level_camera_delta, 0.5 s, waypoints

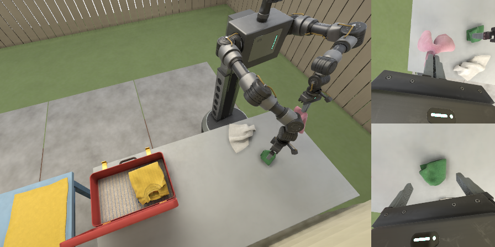R 511 1042 505, 0 100 0, -69 0 -72, 109. L 688 879 697, 6 98 -17, -95 1 -32, 3. Base. Camera 1146, -2 82 57, 100 3 0

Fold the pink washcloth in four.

R502470509500536500481 L513500444492500498497 B500500500
